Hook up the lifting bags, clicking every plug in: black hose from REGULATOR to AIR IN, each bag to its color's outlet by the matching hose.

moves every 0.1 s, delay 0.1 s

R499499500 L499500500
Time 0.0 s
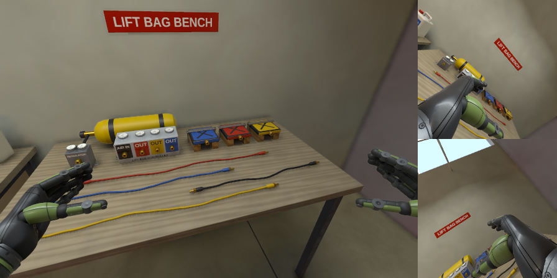C530 R577562323423502564558460571096t515488623i521606624m504606625r487607622l472604602e587613213 L441567321577505564564507423096t515512623i521394624m504394625r487393622l472396602e404626227 E478530

E510510
E534535
E561564
E579582
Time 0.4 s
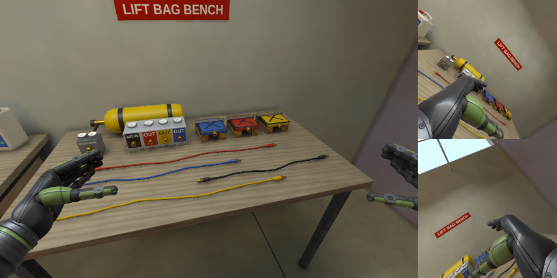C535 R584560317428502570563460566096t515488623i521606624m504606625r487607622l472604602e586612207 L448565325581506558558508419096t515512623i521394624m504394625r487393622l472396602e404624234 E482535

E574578
E551553
hold
hold
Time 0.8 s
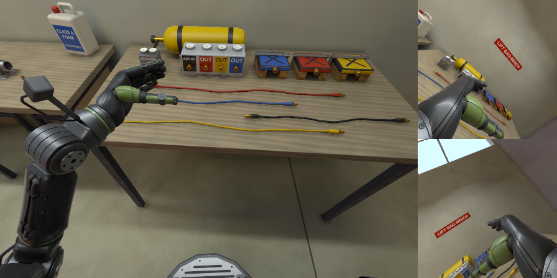C552 R605555292451502587579460546096t515488623i521606624m504606625r487607622l472604602e575606186 L477560339594506533533507406096t515512623i521394624m504394625r487393622l472396602e408619264 E499552

hold
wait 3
R500499501 L500499501
R500494501e500495500 L500494501e500495501
R500487501e500487500 L500487501e500487500
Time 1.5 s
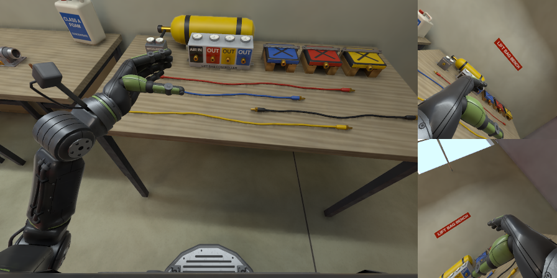C553 R606555291453502588580460544096t515488623i521606624m504606625r487607622l472604602e574606185 L479560340595506531531508405096t515512623i521394624m504394625r487393622l472396602e409619266 E500553

R499482501e499482500 L499482501e500482499
R499483501e499483501 L499483501e500482498
R499488501e499489501 L499489501e500488498
hold
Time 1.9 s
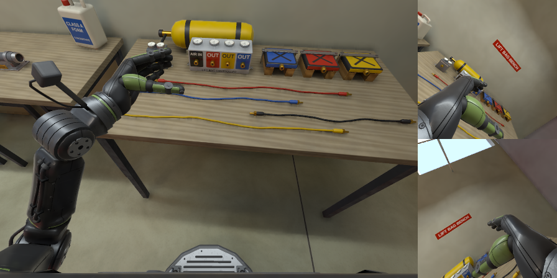C553 R606555291453502588580460544096t515488623i521606624m504606625r487607622l472604602e575606185 L479559340595506531531508405096t515512623i521394624m504394625r487393622l472396602e409619266 E500553

hold
hold
hold
hold
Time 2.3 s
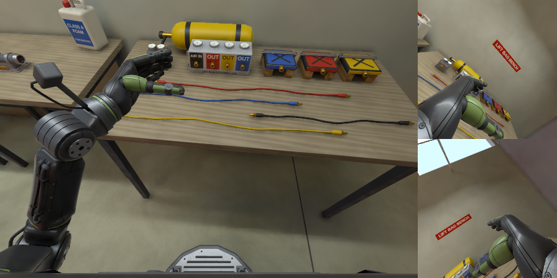C553 R606555291453502588580460544096t515488623i521606624m504606625r487607622l472604602e574606185 L479560340595506531531507405096t515512623i521394624m504394625r487393622l472396602e409619266 E500553

B501498500
B503493499
B507484497
B511474496
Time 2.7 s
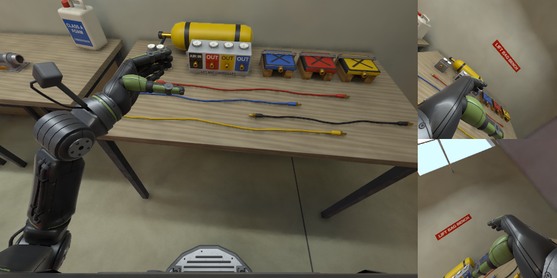C553 R606554291453502588580460544096t515488623i521606624m504606625r487607622l472604602e575606185 L479560340595505531531507405096t515512623i521394624m504394625r487393622l472396602e410619266 E500553

B514466495
B517458494
B520452493
B522446492
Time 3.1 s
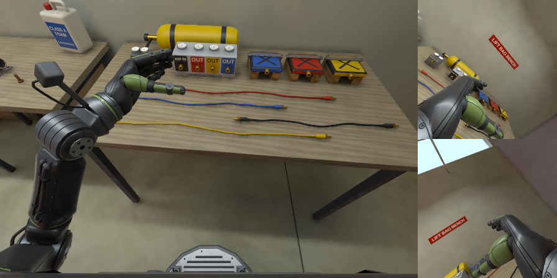C553 R607555291453502588580460544096t515488623i521606624m504606625r487607622l472604602e573606185 L480560340595505531531507405096t515512623i521394624m504394625r487393622l472396602e407619265 E500553

B523442491
B525439490
B526438490
B526438491
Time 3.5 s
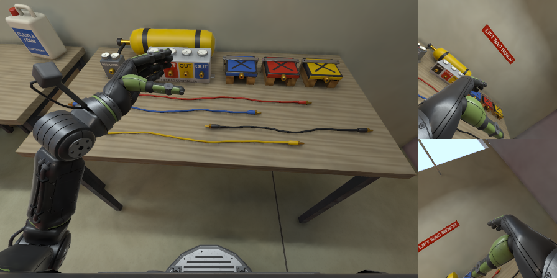C553 R606555291453502588580460544096t515488623i521606624m504606625r487607622l472604602e571606184 L479560340595505531531508405096t515512623i521394624m504394625r487393622l472396602e406619264 E500553

B525439491
B524441491
B522445491
B520450492
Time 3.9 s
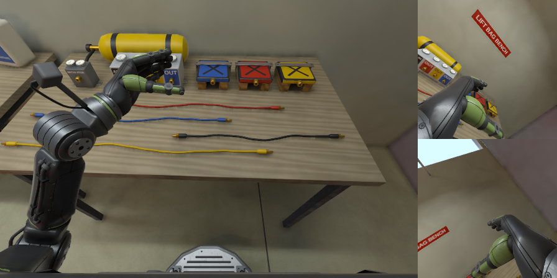C553 R606555291453502588580460544096t515488623i521606624m504606625r487607622l472604602e571606184 L479560340595506531531507405096t515512623i521394624m504394625r487393622l472396602e405619264 E500553

B518456494
B516463495
B512471496
B508480496
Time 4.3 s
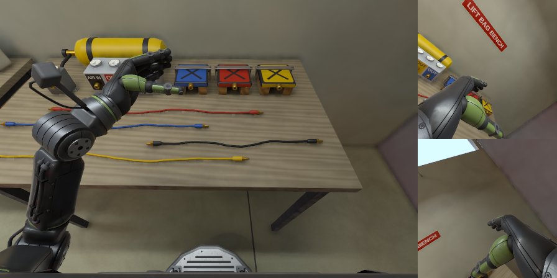C553 R605555291452502588580460544096t515488623i521606624m504606625r487607622l472604602e572606184 L478560340595506531531507405096t515512623i521394624m504394625r487393622l472396602e406619264 E500553

B505489498
hold
hold
hold
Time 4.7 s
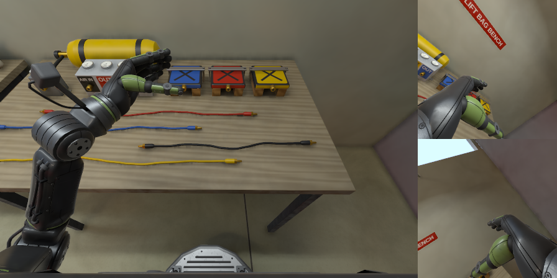C553 R605555291452502588580460544096t515488623i521606624m504606625r487607622l472604602e574606185 L478560340595506531531507405096t515512623i521394624m504394625r487393622l472396602e408619265 E500553

hold
hold
hold
hold
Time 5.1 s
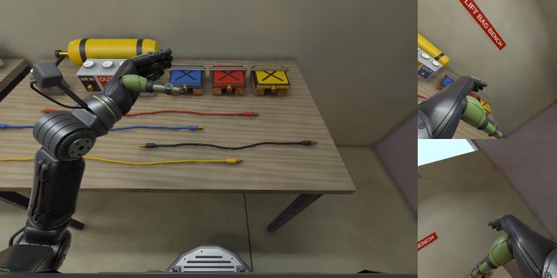C553 R606555291453502588580460544096t515488623i521606624m504606625r487607622l472604602e574606185 L479560340595506531531507405096t515512623i521394624m504394625r487393622l472396602e409619266 E500553

hold
hold
hold
Li501500500r500507501l500501500
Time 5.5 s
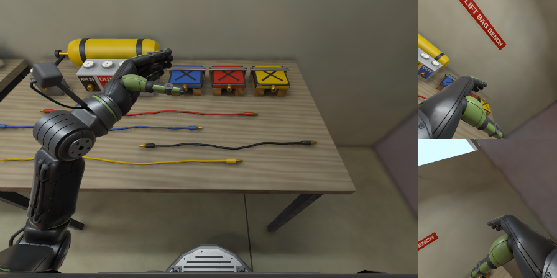C553 R606555291453502588580460544096t515488623i521606624m504606625r487607622l472604602e575606185 L479560340595505531531507405096t515512623i521394624m504394625r487393622l472396602e409619266 E500553

Li502500500m501500500r500533498l502518507
Lm502500500r502561474l505549500
Li502500500r502554453l507562474
Lr504529453l505542454
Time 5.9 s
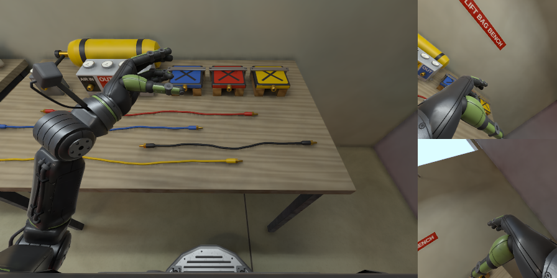C553 R606555291453502588580460544096t515488623i521606624m504606625r487607622l472604602e574606185 L479560340595506531531507405096t515512623i523395624m505394625r487445608l474433608e409619266 E500553

Lr502506473
Lr500501491l501500481
Lr500500495l501499493
Lr500500496
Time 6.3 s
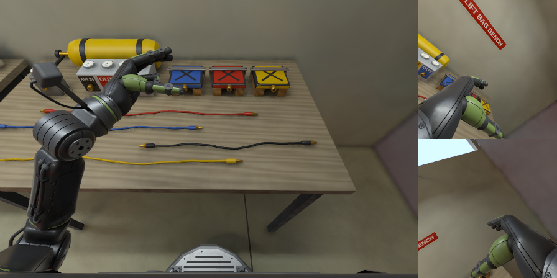C553 R606555291453502588580460544096t515488623i521606624m504606625r487607622l472604602e574606185 L479560340595506531531507405096t515512623i524395624m506394625r490460570l479461562e409619266 E500553

Ri501500500r500494501l500499500 Lr500500498
Ri502500500m501500500r500467498l502482507 Lr500500499
Rm502500500r502439474l505451500
Ri502500500m502500500r502446453l507438474
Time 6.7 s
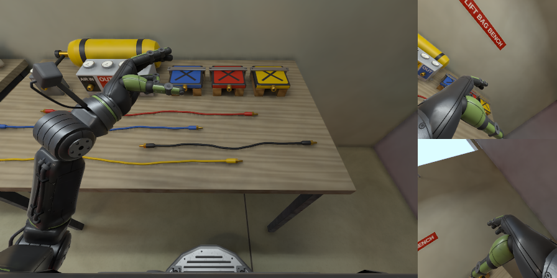C553 R606555291453502588580460544096t515488623i523605624m505606625r487583622l473593607e574606185 L479560340595506531531507405096t515512623i524395624m506394625r490460567l479460560e409619266 E500553

Rr504471452l505458454
Rr502493474
Rr500499492l501500481
Rr500500495l501501493
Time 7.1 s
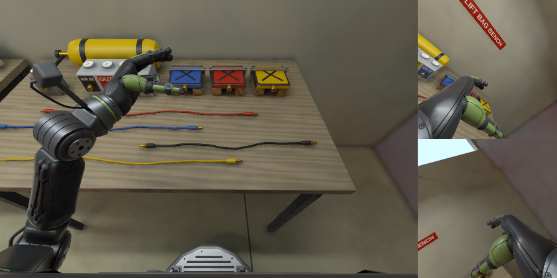C553 R606555291453502588580460544096t515488623i524605624m506606625r490539571l478539565e574606185 L479560340595506531531507405096t515512623i524395624m506394625r490460566l479460560e409619266 E500553

R504504506498500497500t500510501i500486501m500489500 L497503505499500503500t500490501i500514501m500511500
R514514517494500490500t500512501i500485501m500488500 L492510515498501511500t500488501i500515501m500512500
R516522528492499485500t500514501i500488500m500488500 L487516520497501517500t500486501i500512500m500512500
R509524534491499483500t500512500i500489500m500488500 L484518516496501518500t500488500i500511500m500512500
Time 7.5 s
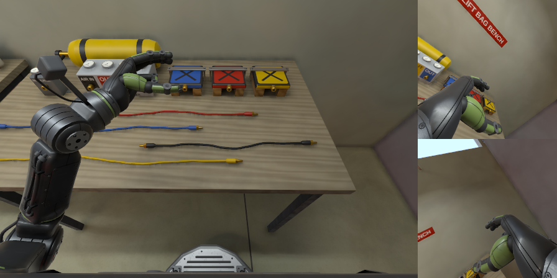C553 R610559295453511588576455547080t515498624i524591626m506596625r490540567l479540560e579606187 L477563344594516530529509405080t515502624i524409626m506404625r490460566l479460560e406616268 E500553

R498525536490498483500t500513500i500488500m500488500 L484518509496501518500t500488500i500512500m500512500
R490525536490497483500t500512500i500488500m500488500e533485508 L484517502497501519500t500488500i500512500m500512500
R486524535491497483500t500511500i500488500m500488500e533484511 L485517498497501519500t500489500i500512500m500512500
R485524535491496483500t500510500i500495500m500488500e533486516 L486517496496501519500t500490500i500505500m500512500
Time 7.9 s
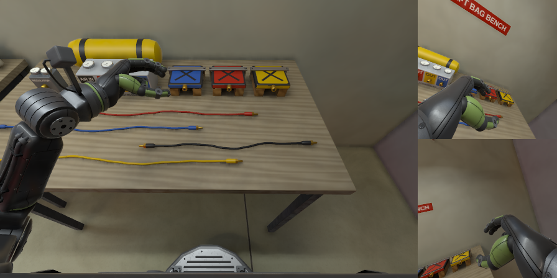C553 R609571311455535582561445557051t515513624i524578626m506581625r490540567l479540560e593603192 L470572346586543527525511404051t515487624i524422626m506419625r490460566l479460560e394606270 E500553

R484524535491496483500t500509500i500495500m500495500 L486518496496501518500t500491500i500505500m500505500
R483524534491496483500t500503500i500497500m500495500 L486518497497501519500t500498500i500503500m500504500
R482522531492496483500t500503500 L487518497497501519500t500497500
R481522528492496483500t500503499i500497499m500496499r500501499 L487517498497501518500t500497499i500503499m500504499r500500499
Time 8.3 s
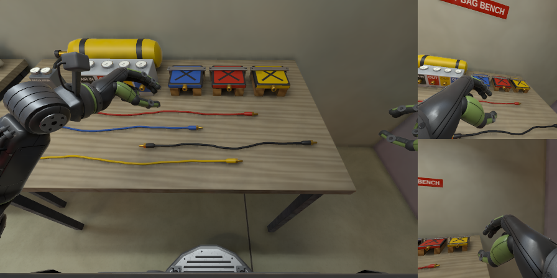C553 R602583326462556573542440568034t515522625i524571626m506572625r490540567l479540560e606598202 L463581344571567523520512403035t515479625i524429626m506428625r490460566l479460560e386598270 E500553

R481522524491496483500t500501500i500499500m500499500 L486518499496501518500t500498500i500501500m501501500
R481522521491496483500 L486518501496501519500
R484521520491497483500i500501500 L487518503497501519500i500499500
R488520521490497483500 L487518503497501519500
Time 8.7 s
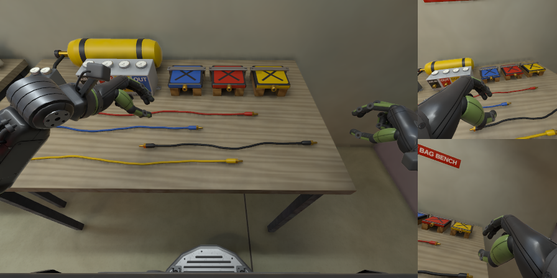C553 R594594336474573563523441578032t515523624i524570625m506570625r490540566l479540560e612599215 L457590344550585518515512402032t515477624i524430625m507430625r490460566l479460560e383592272 E500553

R491520521490498483500 L488518503496501518500
R493520520490499483500 L489519503496501518500
R493519519490499484500 L489519503497501519500
R493518517489499484500 L490519502497501519500
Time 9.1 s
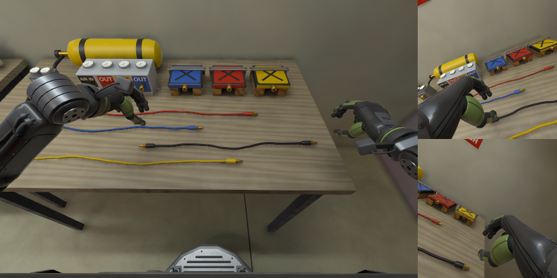C553 R591603345493586550507451587032t515523625i524570625m506570625r490540566l479540560e618596229 L451599345525596512510510401032t515477625i524430625m507430625r490460566l479460560e384589276 E500553

R493517514489500484500 L491519502497501518500
R495517512489501484500 L492520502497501518500
R495516511488501485500 L493520501497501519500
R494516509487502486500 L494520501497500519500
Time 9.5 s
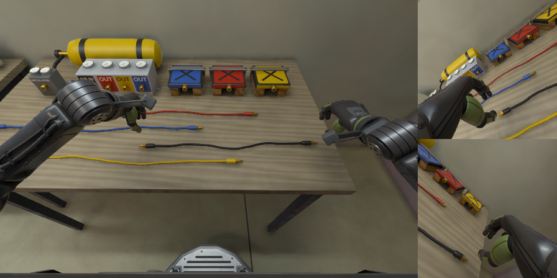C553 R590612351514593534497466594032t515523625i524570625m506570625r490540566l479540560e621593245 L446608346498600507506507400032t515477625i524430625m507430625r490460566l479460560e387589280 E500553

R495515508487502486500 L496520501497500518500
R495515507487502486500 L497521501497501518500
R496514505487503487500 L498521500496501519500
R496514503486503487500 L500521500496501519500
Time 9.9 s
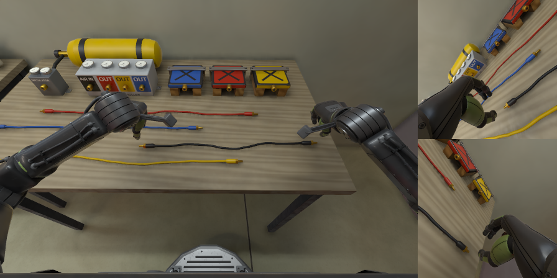C553 R589619353534593514496486599032t515523625i524570625m506570625r490540566l479540560e616596260 L443617347471596502503503400032t515477625i524430625m507430625r490460566l479460560e392591285 E500553

R497510502489502490500 L501517500498501515500
R498504501494501495500
L499501499500500502500
hold
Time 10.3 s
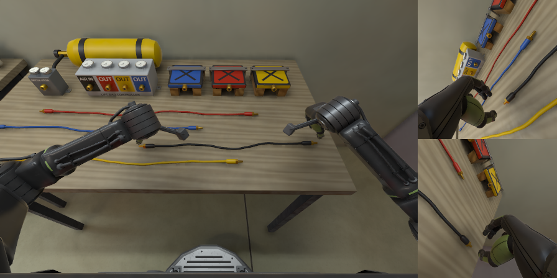C553 R588623354545589501498501600032t515523625i524570625m506570625r490540566l479540560e610598269 L443623347454589499502500400032t515477625i524430625m507430625r490460566l479460560e398592289 E500553

R500499498 L500499498
hold
hold
hold
hold
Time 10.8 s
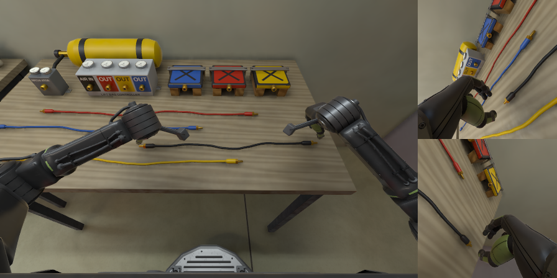C553 R588623354545589501498500600032t515523625i524570625m506570625r490540566l479540560e610598269 L443623347454589499502500400032t515477625i524430625m507430625r490460566l479460560e398592289 E500553

R499497498
hold
hold
hold
R500509500500501507500 L499509501500501492500
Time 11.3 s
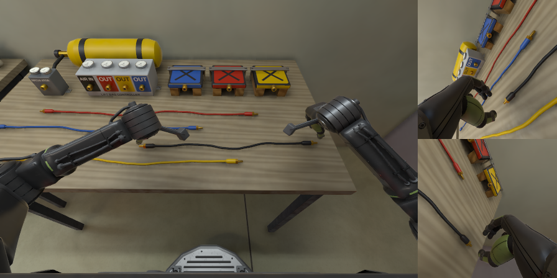C553 R588623354545589501498500600032t515523625i524570625m506570625r490540566l479540560e610598269 L443623347454589499502500400032t515477625i524430625m507430625r490460566l479460560e398592289 E500553

R501518501500501515500 L500519504500501484500
R502522501500501519500 L499524505500500481500e485504480
R502521502500501519500 L499524506500500481500
R502522502500501519500 L499524505501501481500
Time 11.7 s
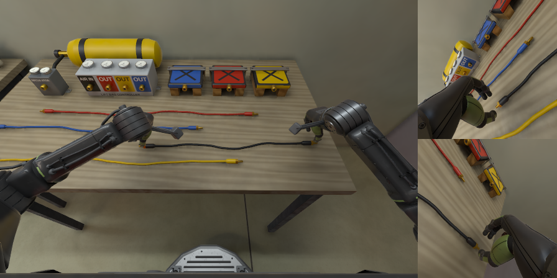C553 R588630354529596500499500600032t515523625i524570625m506570625r490540566l479540560e611600265 L443630348471596499502500400032t515477625i524430625m507430625r490460566l479460560e394594284 E500553

R502523501500500517500 L499523503501501482500
R501518499500500510500 L498519501500500489500
R500513499 L499514499500500496500
R499507499501500501500 L500507499
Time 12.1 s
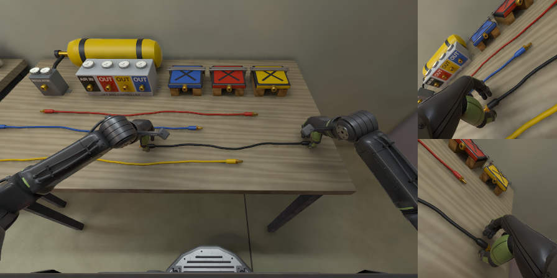C553 R588639355506600500500500600032t515523625i524570625m506570625r490540566l479540560e612602260 L444641350494600499501499400032t515477625i524430625m507430625r490460566l479460560e389596276 E500553

hold
hold
hold
R500501499 L500500499
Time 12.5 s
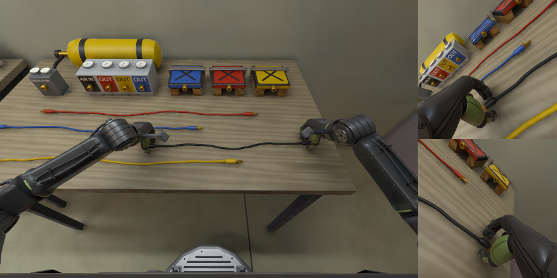C553 R588641355505600501500500600032t515523625i524570625m506570625r490540566l479540560e611602259 L444643350495600500501500400032t515477625i524430625m507430625r490460566l479460560e389597275 E500553

R500502499 L500502499
hold
hold
hold
hold
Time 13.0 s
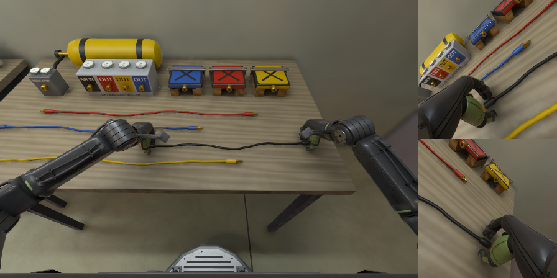C553 R588642355505600500500500600032t515523624i524570625m506570625r490540566l479540560e611603259 L444643350495600500501500400032t515477624i524430625m507430625r490460566l479460560e389597275 E500553

Rt500506500i500496500m500495500 L499500500500501500500t500495500i500504500m500505500
R500499499500499500500 L499500501
Ri500496500m500495500 Lt500494500i500504500m500505500
R501499500t500505500i500496500m500495500 Lt500494500i500504500m500505500
R500499500t500505500i500496500m500495500 Lt500494500i500504500m500505500
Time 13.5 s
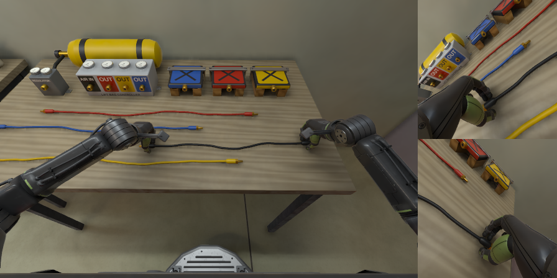C553 R588642355505600500499500600023t515528625i524566625m506565625r490540566l479540560e611602259 L444643351495600499500499400025t515474625i524434625m507434625r490460566l479460560e389597275 E500553

Rt500505500i500496500m500495500 Lt500494500i500504501m500506500
Rt500505500i500496501m500494500 L499500499t500493499i500504500m500506499
Rt500501499i500496500m500499499 Lt500493499i500505500m500506500
Rt500501499i500494500m500500499 Lt500498499i500506499m499501499
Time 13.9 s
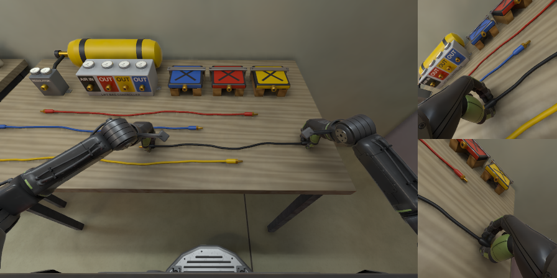C553 R589642355505600500499500600015t515531625i524562626m506560626r490540566l479540560e611602259 L444643351495600499500499400015t515470625i524439626m507440626r490460566l479460560e389597275 E500553

Rt500507498i499497499m500496498 Lt501493498i499502499m499502498
Rt501515496i499495498m500492498r500500498l500500498 Lt501485496i499505498m499506497r500499498l500500498
Rt502522493i498492496m500490496r500500497 Lt502478493i498507497m500509496r500500497
R500498499t503523492i498490496m499489495r500500497l500500497 L499499499t503477492i498509497m500510496r500500497l500500497
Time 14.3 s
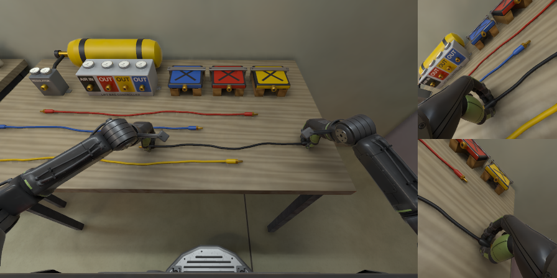C553 R589642355505600500499500600013t515532624i524560626m506559625r490540566l479540559e611602259 L444643350495600499500499400013t515469625i524440625m506441625r490460565l479460559e389597275 E500553

R500493499r500500497 L500493499r500500497
R499484499500500499500r500500497l501501498 L500484499501501501500t502479493i498510497r500500497l501500498
R496468498500497495500r500500497l501501498 L500469499501503505500m498511495r500500497l501499498
R493455496501494491500 L500456497500506509500r500500497l500499498
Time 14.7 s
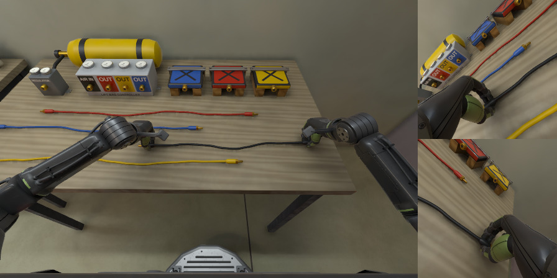C553 R588639355506600500499500600011t515533624i523559625m506559625r490540562l479540556e612601259 L444640350494600500500500400012t515467624i523440625m507441625r490460561l479460556e389596275 E500553

R491450494501492490500r500500497l500500498 L501450495501508510500
R490451491501491491500 L501451492501509509500i499510496r500499497l500500498
R490452485501491492500r500501497l500500498 L500452488501510508500e495478512
R489455479500490493500 L500454483501511507500l500499498e492477508
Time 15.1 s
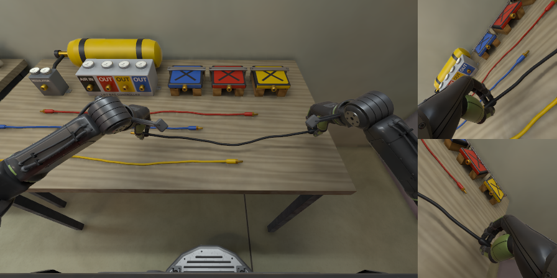C553 R585619353519598503488499599011t515533624i523559625m506559625r490540559l479541553e615595264 L444621349481598503489500401011t515468625i523440626m505442625r491460558l479459554e388589281 E500553

R487461475501488494500 L500460478501512506500
R484467472501486495500t502522493r499501499l500501499 L499467476501514506500r499499499l500499499
R480477473501485495500 L499477479501515505500
R479485478501485496500 L499486484501515504500
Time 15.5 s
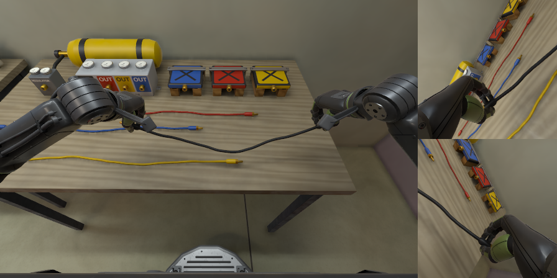C553 R580603343527596509470500595011t515533624i523559625m506559625r490541557l479541552e620587264 L444603341473596509470500404011t515468625i524441625m505442625r490459557l478458552e384581283 E500553

R486493488501490498500m500489495r500502499 L499494491501509502500t501479493r500498499
R495497496 L499498497500503501500
hold
hold
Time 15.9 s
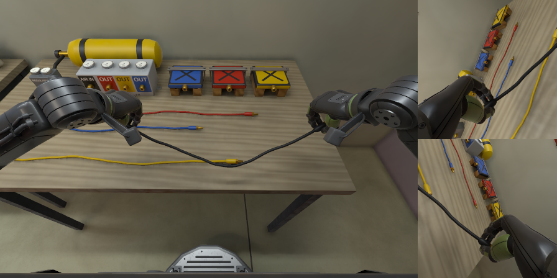C553 R574599338530594515456500590011t515533625i523559625m506559625r490543556l478542551e621586263 L443600337470594514457500410011t514468625i524441625m505442625r490457556l478458551e381578280 E500553

L500499499500500499500
hold
B501502500
L500499499 B502507500
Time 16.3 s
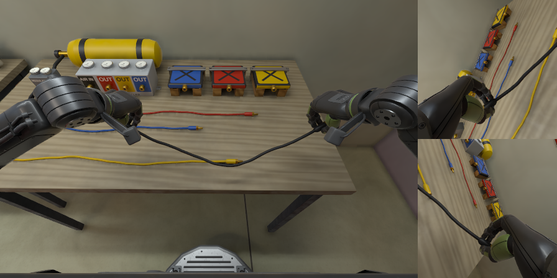C553 R574599338529594515457500590011t515533625i523559625m506559625r490543556l478542551e621585263 L443600337471595514457500410011t514468625i524441625m505442625r490457555l478458551e381578280 E500553

B505515500
B507523500
B510531500
B512538501
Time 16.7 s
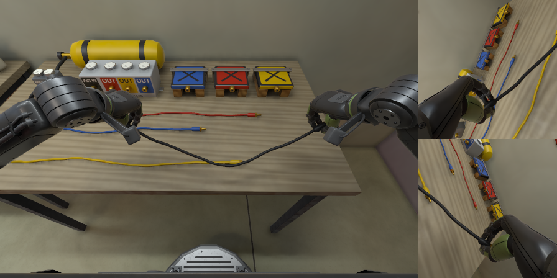C553 R574599338529595515457499590011t515533625i523559625m506559625r490543556l478542551e619586264 L443600337470595514457500410011t514468625i524441625m505442625r490457555l478458551e379578280 E500553

B515544501
B516549501
B518554500
B519558500
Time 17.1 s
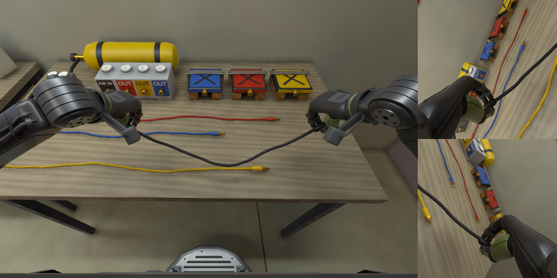C553 R574599338529594515457500590011t515533625i523559625m506559625r490543556l478542551e620586264 L443600337471595514457500410011t514468625i524441625m505442625r490457555l478458551e380578280 E500553

B520562501
B521564501
B522566501
B522566500
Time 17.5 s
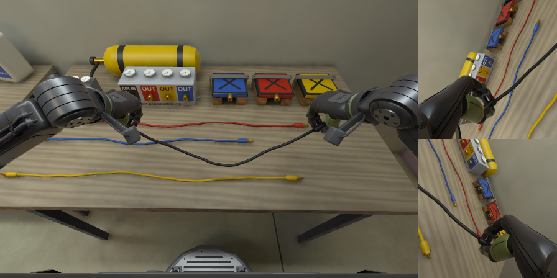C553 R574599338529595515457500590011t515533625i523559625m506559625r490543556l478542551e621586263 L443600337471595514457500410011t514468625i524441625m505442625r490457555l478458551e381578280 E500553

Rt501522492i499491497 B522566501
B521565501
B520563501
B519559500
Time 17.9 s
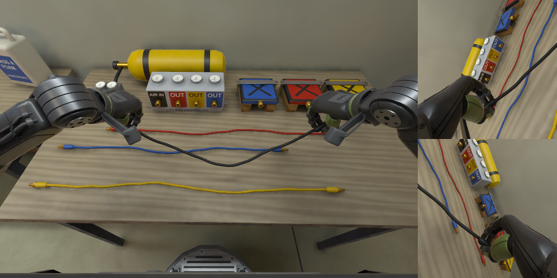C553 R574599338529594514457500590011t515533625i524560625m506559625r490543556l478542551e621586263 L444600337471595514457500410011t514468625i524441625m505442625r490457555l478458551e381578280 E500553

B518555500
B517550500
B515544501
B513538501
